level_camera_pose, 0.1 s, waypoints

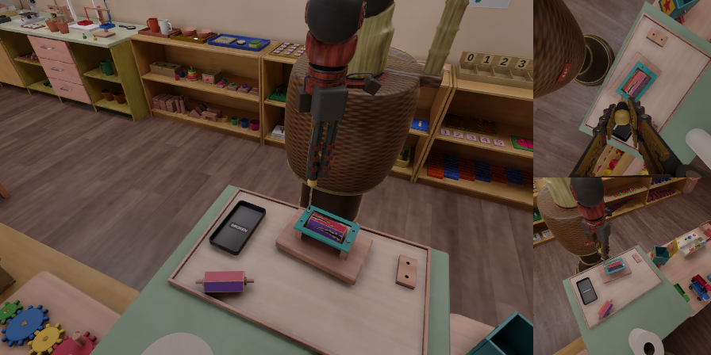R 99 375 481, 0 100 0, 13 0 -99, 24. Camera 1312, 0 65 76, 100 0 0
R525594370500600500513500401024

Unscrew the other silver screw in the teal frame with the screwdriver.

R525594370500600500481500402015
